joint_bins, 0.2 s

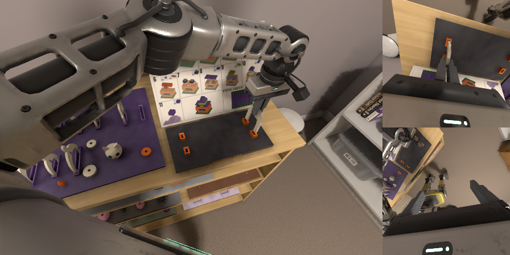R joints 168 40 -127 86 -37 115 -141, 316 -251 553, 0 0 -100, 0 -100 0, 110. L joints 91 -13 -113 43 -72 75 -93, 518 -74 112, 0 0 -100, -55 84 0, 5. Torso joints 481. Base. Head 17 53. Camera 111 21 506, 58 17 -80, 29 -96 0

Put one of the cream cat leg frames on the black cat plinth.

128 128 128 128 128 128 128 255 125 129 127 129 127 124 128 0 128 128 128 128 128 128
